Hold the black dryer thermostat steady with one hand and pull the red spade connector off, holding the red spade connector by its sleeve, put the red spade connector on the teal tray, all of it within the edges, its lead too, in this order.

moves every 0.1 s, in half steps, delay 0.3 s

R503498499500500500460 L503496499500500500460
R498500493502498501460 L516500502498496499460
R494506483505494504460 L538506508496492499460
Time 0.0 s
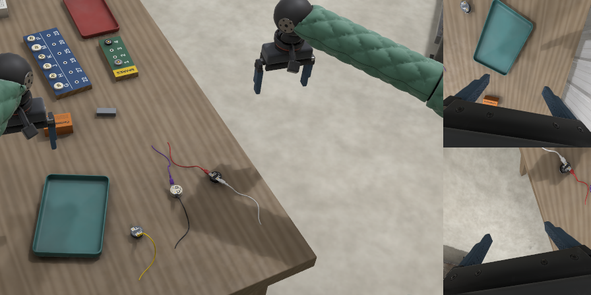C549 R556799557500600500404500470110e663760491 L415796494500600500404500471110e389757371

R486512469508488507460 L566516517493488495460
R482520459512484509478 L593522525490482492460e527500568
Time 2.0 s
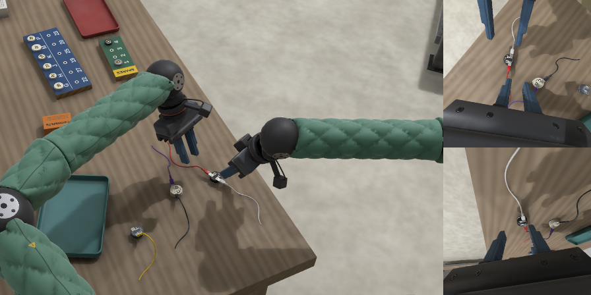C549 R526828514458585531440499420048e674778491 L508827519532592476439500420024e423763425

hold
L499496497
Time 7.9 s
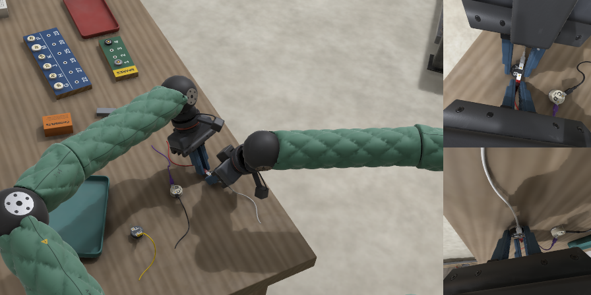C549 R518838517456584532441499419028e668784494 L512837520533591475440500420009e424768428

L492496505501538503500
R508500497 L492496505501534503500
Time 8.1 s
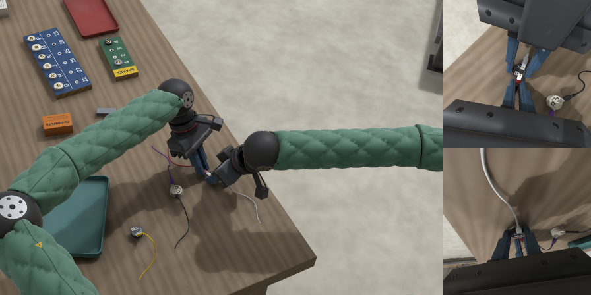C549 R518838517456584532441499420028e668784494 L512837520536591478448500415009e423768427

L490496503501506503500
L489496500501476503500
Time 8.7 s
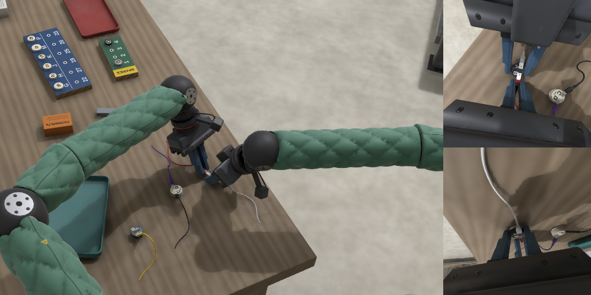C549 R518838517456584532441499420028e667784494 L512837520533591474438500422009e425769429

L492496505501536503500
R510500495 L492494503501532503500
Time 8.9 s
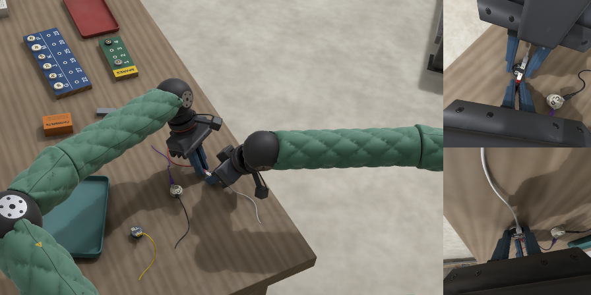C549 R518838517456584532441499420028e668784494 L511837520536591478448500414009e423768427

L490494503503506503500
R508500495 L489496500503478503500
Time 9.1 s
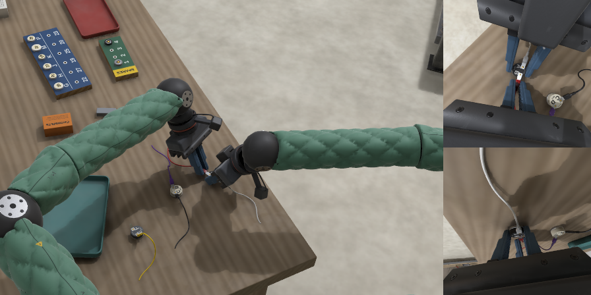C549 R518838517456584532440500420028e667784494 L511837520533591474439500421009e425769429

L487496499501462503500e487500489
L487496499501466503500e491496490
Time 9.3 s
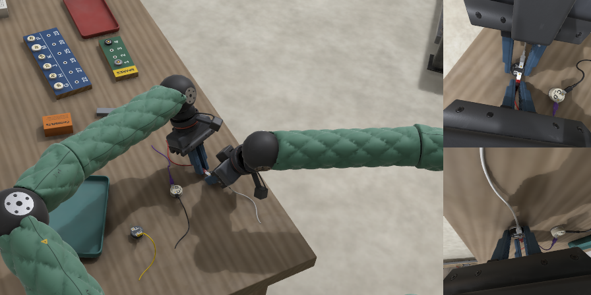C549 R518838517456584532440499420028e668784494 L511837521531591471432500427009e426769430

R506500496 L489496502501494503500e506504507
L490494505501518503500e520510521
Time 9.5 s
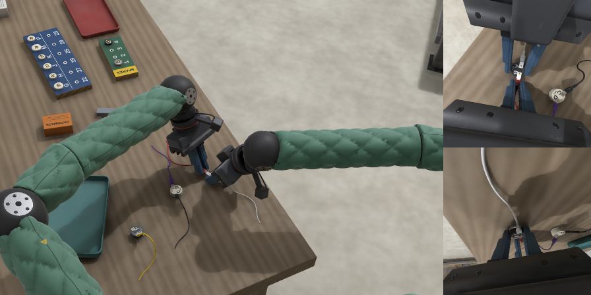C549 R518838517456584532441499419028e668784494 L511837521533591474437500422009e425769429

R508500497 L492494505501520503500
hold
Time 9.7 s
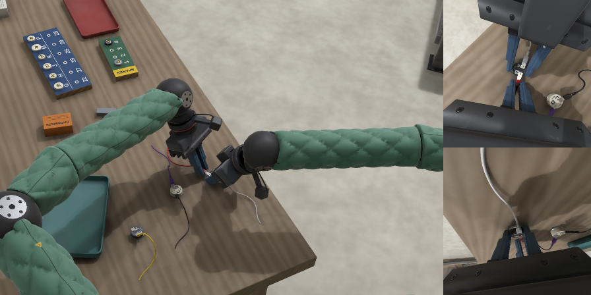C549 R518838517456584532441499420028e668784494 L511837520536591479448500414009e423768427

R508500495
L489494500
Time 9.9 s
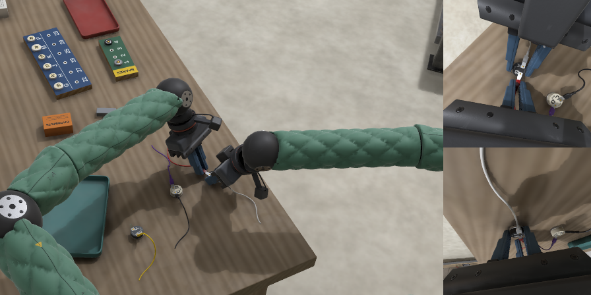C549 R518838517456584532440500420028e667784494 L511837520534591476443500418009e424768428

L491496501501504503500
L490496503501518503500
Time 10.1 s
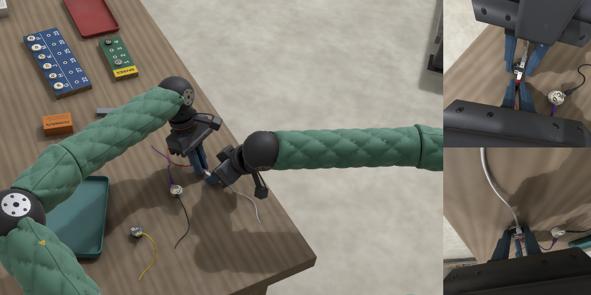C549 R518838517456584532440499420028e667784494 L511837521533591475440500420009e425768428

L492494503501524503500
L490496503501504503500
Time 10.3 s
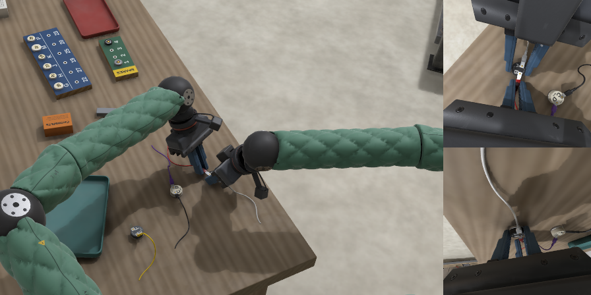C549 R518838517456584532440499420028e668784494 L511837521533591475440500420009e425768429

L489494500501478503500
L488494498501462503500e484498485
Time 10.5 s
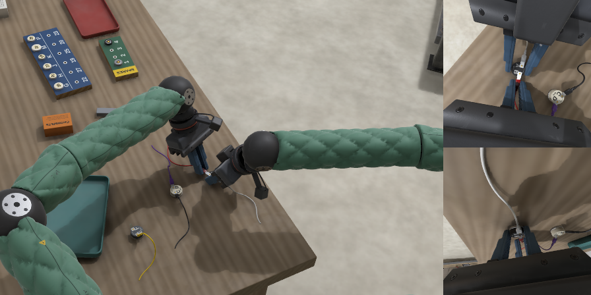C549 R518838517456584532440499420028e668784494 L511837521531591473434500425009e426769430

R506500496 L489494496501468503500e489496489
L496496499500494500500e506506507
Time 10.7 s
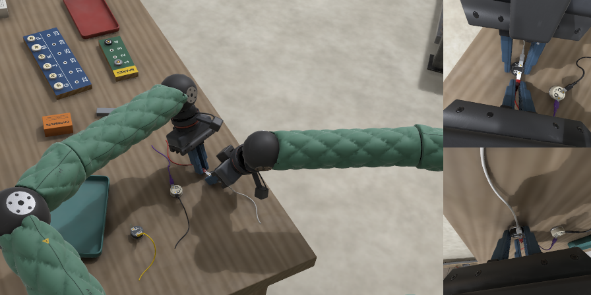C549 R518838517456584532441499420028e668784494 L511837521532591473435500424009e425769429

L502498501500518500500
L504500501500520500500
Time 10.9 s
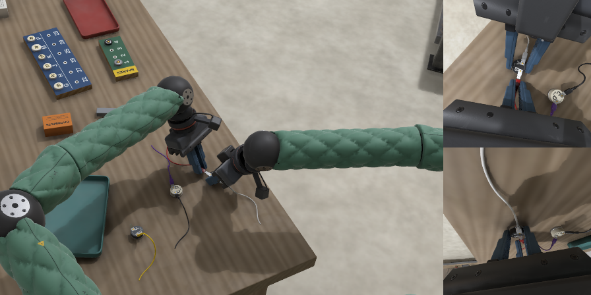C549 R518838517457584532440499420028e668784494 L510837521533591477443500418009e424768428

hold
R501498498
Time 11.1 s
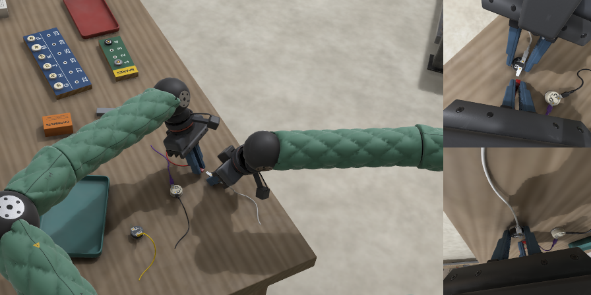C549 R519838516457585532440500420028e668784494 L509837521534591479447500415009e423767427

hold
R499500497500500500520 L499490497
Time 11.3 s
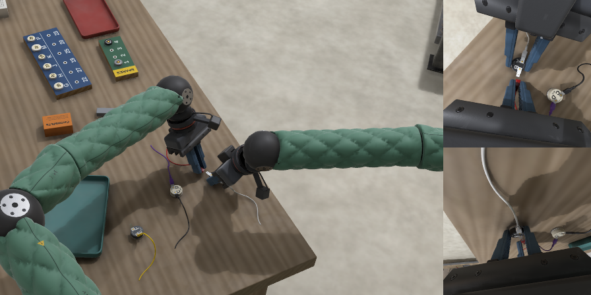C549 R519838517457585532440500420028e668784494 L510837521532591476440500420009e424768428

L494470500
R501494496 L487444499502502501500
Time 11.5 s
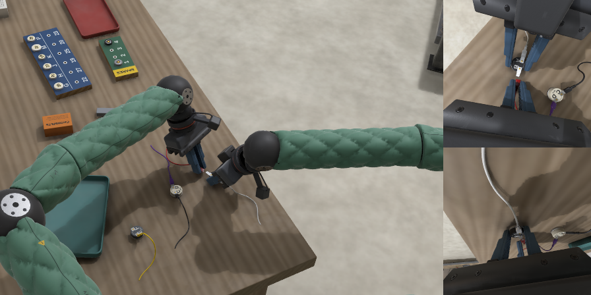C549 R519838517457585532440500420028e668784494 L510837521532591476440500420009e424768428

R507476492 L478416491504506501500e502470494
R518456487 L469398481505510504500e498458484
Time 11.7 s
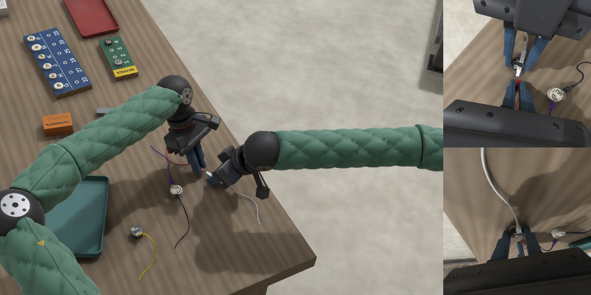C549 R519838516457585532440500420040e668784494 L510836521532591476440500420009e424768428

R537440482 L461390472507512505500e492456477
R555432478 L453398465506514507500e485462471
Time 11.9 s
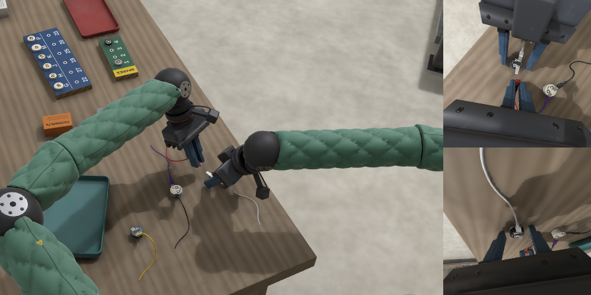C549 R519837516457585531440500420048e669783494 L507828521531592476438500421009e423764426

R572432480 L438418455508516507500e473470460
R579436483 L423440443508518507500e460482448
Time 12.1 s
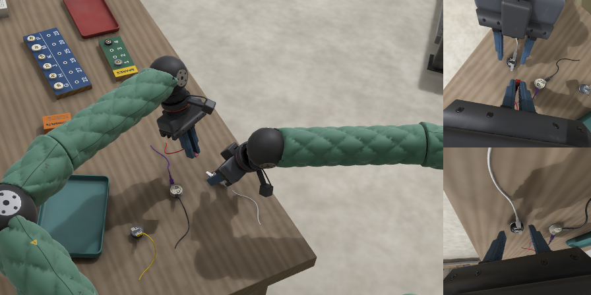C549 R522831515457585532440500420048e672780492 L503816519529593477435501424009e422758422

R579440483 L412468434510520508500e448494435
R572446485 L408488428510520508500e445504432
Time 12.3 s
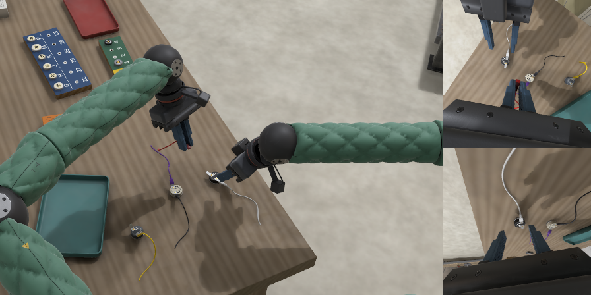C549 R530824512457585532440500420048e679777489 L497807514525594478431502428009e418753417

R558458488 L405500425510520508500e441514426
R538470491 L406504426509520510500e444518427
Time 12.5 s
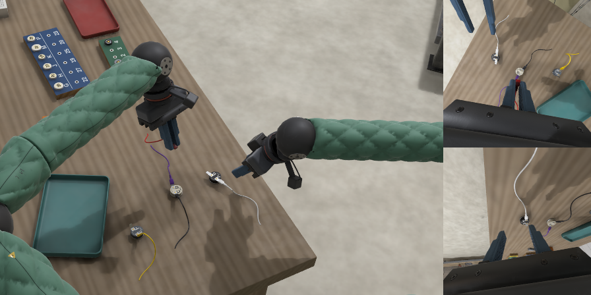C549 R538818511457584532440500420048e687775485 L489804508521596480426503433009e412751409

R517484494 L406504427509520510500e448518424
R505494498 L406506427510520508500e450520419
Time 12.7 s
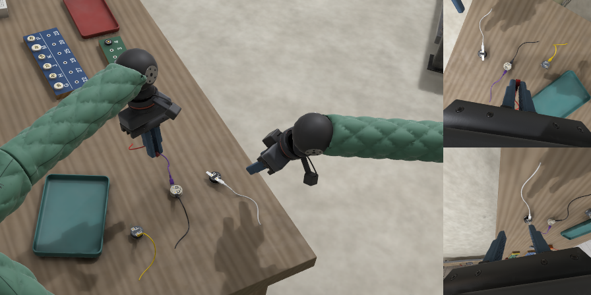C549 R543814510457585532440500420048e691774483 L481804502518597482423503437009e409751404

L408508428510520508500e452528419
L408514428510518508500e454532418
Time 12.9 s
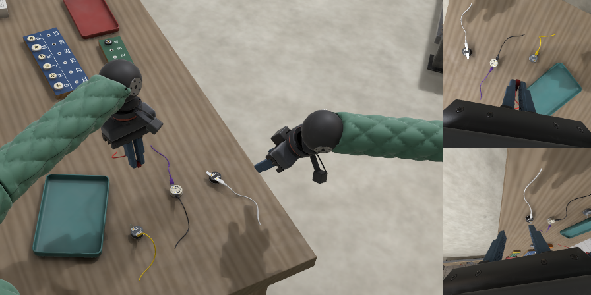C549 R547812509457585532440500420048e695774481 L471804494514598484418502443009e402753395

L409522431508516507500e458536420
L416530435508516507500e464536422
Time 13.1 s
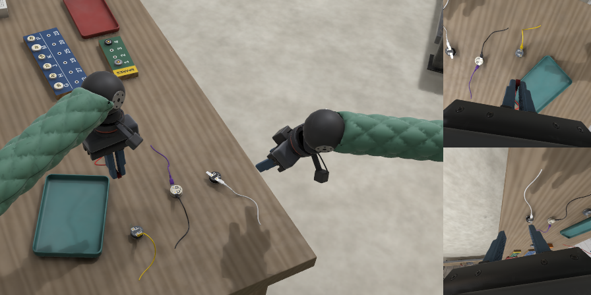C549 R547812509457585532440499420048e696774481 L462805487510599487414502449009e396754385

R503498499 L436528450504512506500e475530443
L457522466503508503500e484522464
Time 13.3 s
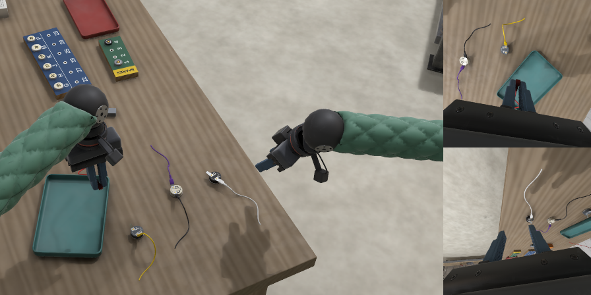C549 R547812509457585532440500420048e695773481 L450808478506599491410501456009e389759371

L482510485
hold
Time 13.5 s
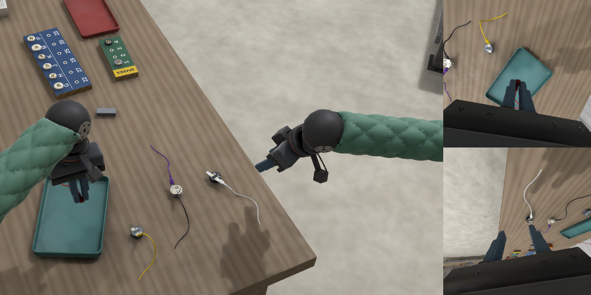C549 R546812509457585532440500420048e695774481 L444811474504600493409501460009e387761366

L503496499
hold
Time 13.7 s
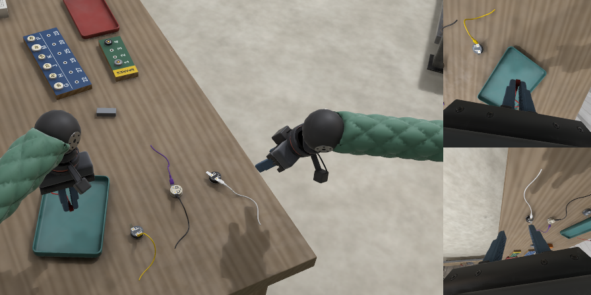C549 R547812509457585532440500420048e696774481 L440813471503600493408501461009e384764360

hold
hold
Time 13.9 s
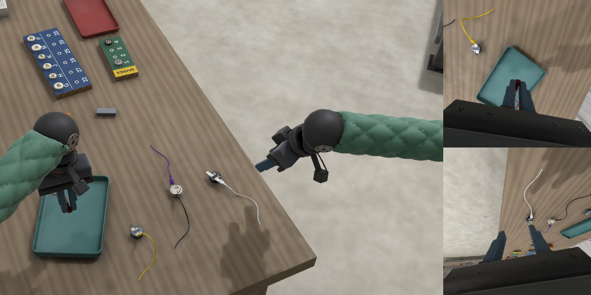C549 R547812509457585531440500420048e695774481 L440813471503600493408500461009e384764360

R503496497
R505496498 L504496500
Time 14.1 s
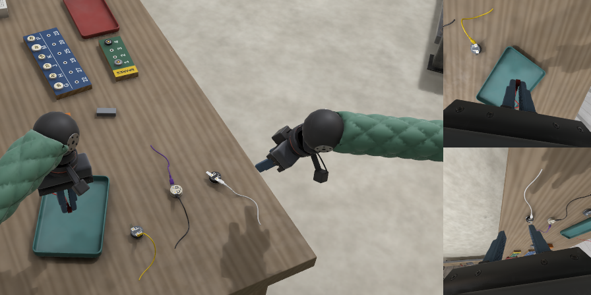C549 R546812509457585531440500420048e695774481 L439813471503600493408500461009e384764360

hold
hold
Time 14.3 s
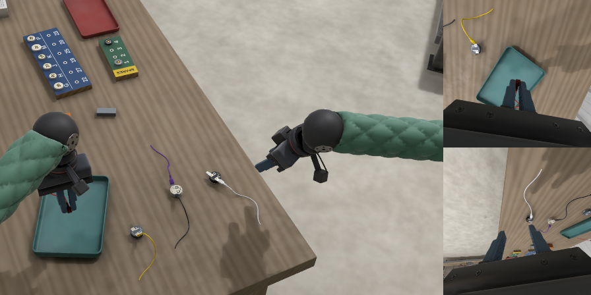C549 R546812509457585532440500420048e695774481 L439813471503600493408500461009e384764360

hold
L505520498501500503500
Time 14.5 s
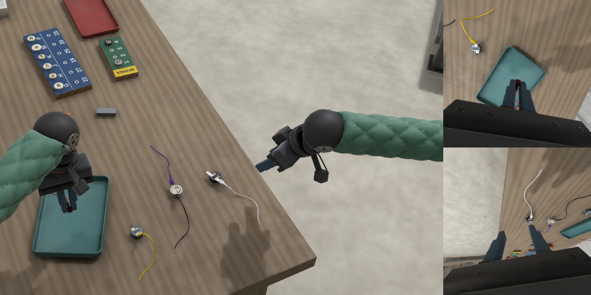C549 R547812509457585532440500420048e696774480 L440813471503600493408500461009e384764360

L507546494
R503498499 L508570490
L509580486e495530507
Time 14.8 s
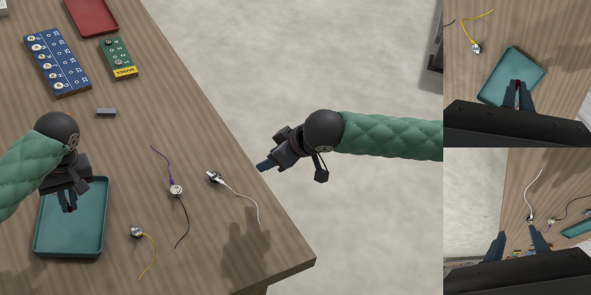C549 R547812509457585532440500420048e696773480 L440813471503600493408500461009e384764360

L510578485e496524505
L510564485
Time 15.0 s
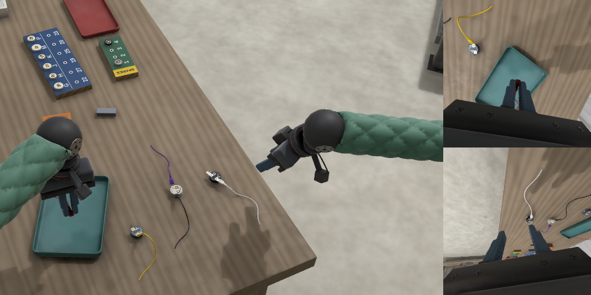C549 R547812509457585532440500420048e696774480 L440818471502600494408499461009e384766360

L506544490
L504530495
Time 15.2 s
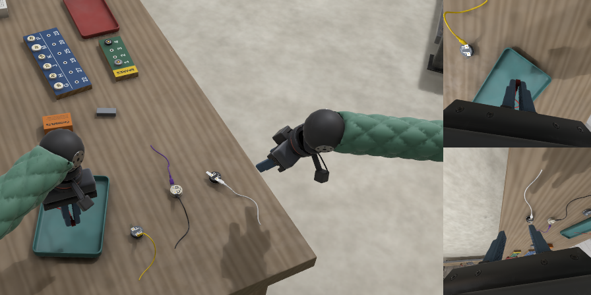C549 R547812509457585532440500420048e696774480 L441828469502600494408499461009e383770359

L503516499
hold
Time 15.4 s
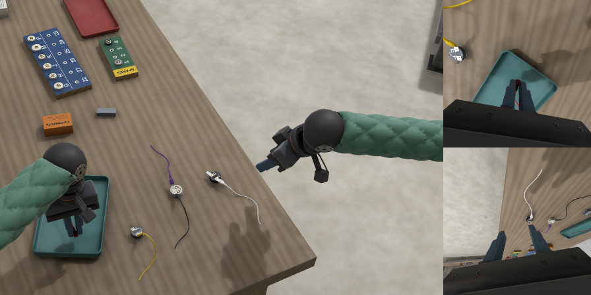C549 R547812509457585532440500420048e696774480 L442834468502600494408499461009e383771359

hold
hold
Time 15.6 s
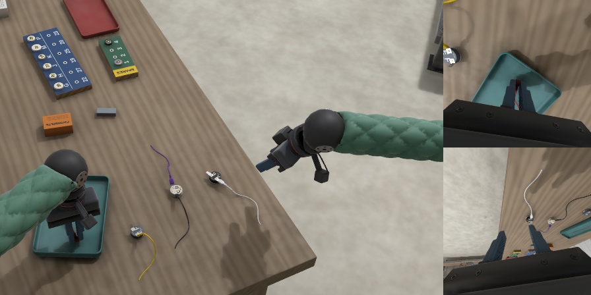C549 R547812509457585532440500420048e696774480 L442838468502600494408500461009e382773359

L501496498500498500515
hold
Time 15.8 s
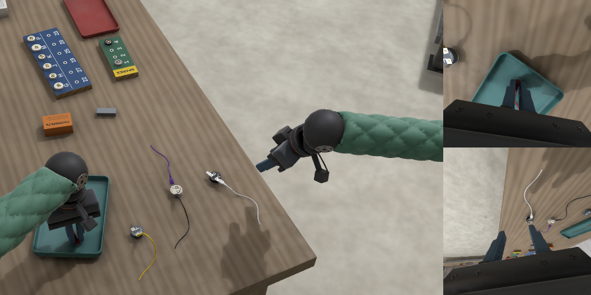C549 R547812509457585532440500420048e696774480 L442838468502600494408500461009e382773359

hold
hold
hold
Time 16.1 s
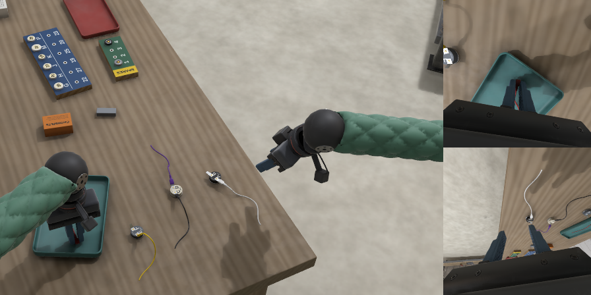C549 R547812509457585532440500420048e696774480 L442838468502600494408500461009e382773359

hold
L503486497
